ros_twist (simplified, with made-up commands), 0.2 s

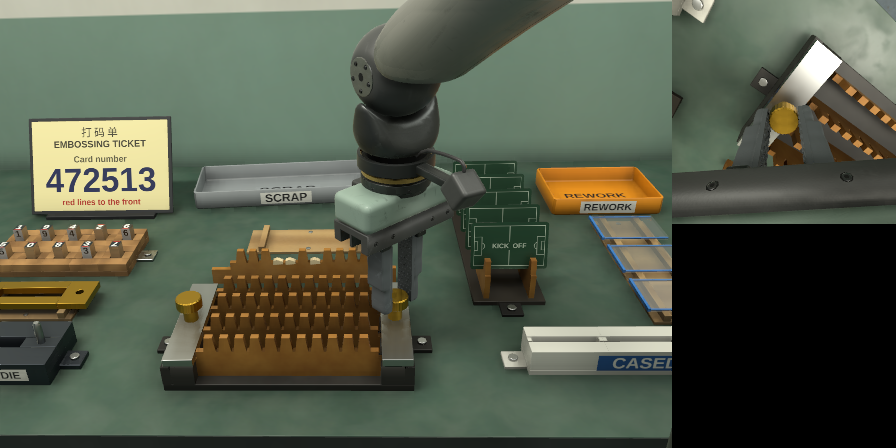R 355 235 866, 0 0 -100, -66 75 0, 24. Camera -205 260 1239, 88 5 -47, 4 -100 -3

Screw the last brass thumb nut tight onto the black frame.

twist: {linear: {x: 0.000, y: 0.000, z: 0.000}, angular: {x: 0.00, y: 0.00, z: 0.00}}
gripper: {position: 0.039}
